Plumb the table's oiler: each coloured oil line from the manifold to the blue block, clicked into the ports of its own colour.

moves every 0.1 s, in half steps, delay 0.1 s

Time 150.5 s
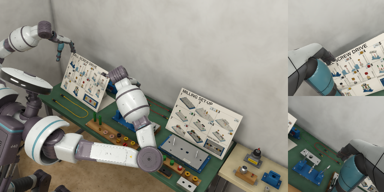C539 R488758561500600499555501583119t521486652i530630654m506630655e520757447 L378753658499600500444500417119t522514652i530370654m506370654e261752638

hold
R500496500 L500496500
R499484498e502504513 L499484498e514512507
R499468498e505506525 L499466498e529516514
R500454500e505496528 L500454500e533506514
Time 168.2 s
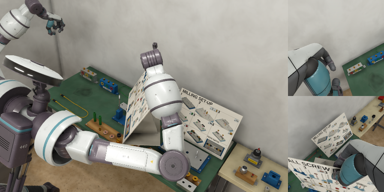C539 R521711531460575553586550494000t521550652i529566653m506568654e540721411 L363720671499600500444499417013t524465633i526419635m508446593e270735606

R588512416498506501500
R586512417
R586512417499504498500
R586514417499504498500
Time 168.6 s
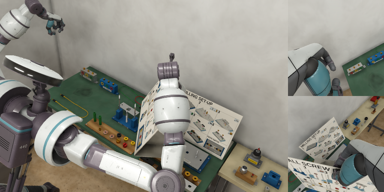C539 R539713514462575554586550491000t521550652i529566653m506568654e533726393 L363720671499600500444499417013t524465633i526419635m508446593e270735606

R585514416
R580514422500504500500
R571512433
R551508451
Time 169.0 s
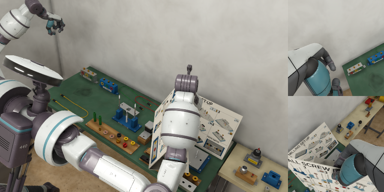C539 R557716497463575555586550489000t521550652i529566653m506568654e525729380 L363720671499600500444499417013t524465633i526419635m508446593e270735606

R532504469
R514502485
hold
hold
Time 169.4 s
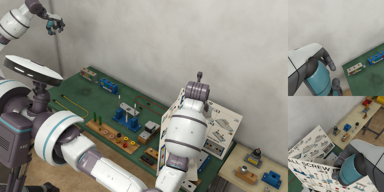C539 R566718490464575555586550489000t521550652i529566653m506568654e522729376 L363720671499600500444499417013t524465633i526419635m508446593e270735606

hold
R500498500
hold
L499506498
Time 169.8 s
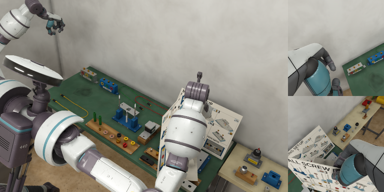C539 R566718490464575555586550488000t521550652i529566653m506568654e522729376 L363720671499600500444499417013t524465633i526419635m508446593e270735606

L498520494
L496542483500504500500
L494566473500510500500
L490590463500522500500
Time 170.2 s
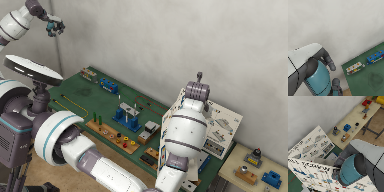C539 R566718490464575555586550488000t521550652i529566653m506568654e522729376 L363724669499600500443499418013t524465633i526419635m508446593e267736604

L490606456500538500500
L490610453499554498500
L490608453499568498500
L490598456499576498500
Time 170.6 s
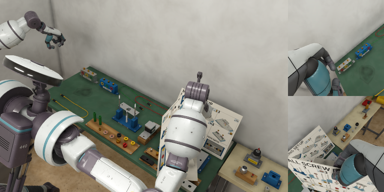C539 R565718490464575555586550488000t521550652i529566653m506568654e522729376 L362745661498600501425499434013t524465633i526419635m508446593e252735591

L490588461499578498500
L493578464498580497500
L493572468497580499500
L493566471497580499500
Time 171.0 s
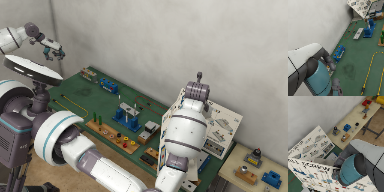C539 R566718490464575555586550488000t521550652i529566653m506568654e522729376 L360763652499600501401499483013t524465633i526419635m508446593e246733585

L495562472497580499500e526530531
L495558472497580499500
L496554473500582500500
L495556475499582503500
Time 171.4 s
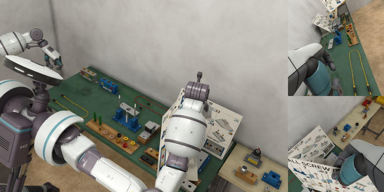C539 R565718490464575555586550488000t521550652i529566653m506568654e522729376 L359776646500600501408500539013t524465633i526419635m508446593e251738590

R500498500t508541477i500472485 L496556476499582503500
L496554476499580503500
L496556476499580503500
L497556478499582503500e554540536
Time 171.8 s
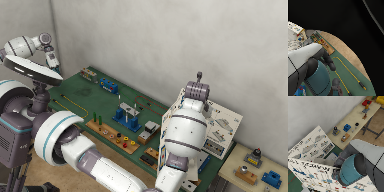C539 R566718490464575555586550488000t521550652i529566653m506568654e522729376 L358787640501600501444500583013t524465633i526419635m508446593e260747598

Re502506503 L497558478499582503500e551536533
L497560481499582503500e546528529
L498566479499580503500e540512526
L498576479499580503500e534492525
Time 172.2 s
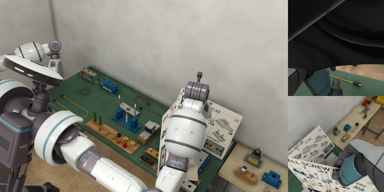C539 R566718490464575555586550488000t521550652i529566653m506568654e522730376 L357799636501600500498500600013t524465633i526419635m508446593e269754603

L495588479502578503500e530486523
L496596483501566502500e523496516
L498596487501544502500e518512509
L498582494501524502500
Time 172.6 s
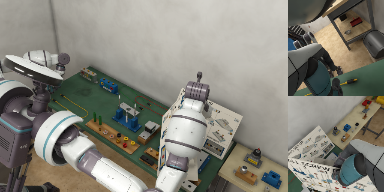C539 R566718490464575555586550488000t521550652i529566653m506568654e522730376 L356817632500600500549500587013t524465633i526419635m508446593e274753608

L498560497
L500532500
hold
hold
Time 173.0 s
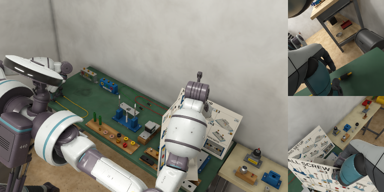C539 R566718490464575555586550488000t521550652i529566653m506568654e522730376 L356830631500600500558500581013t524465633i526419635m508446593e277756608

hold
hold
L493512504
L487522509
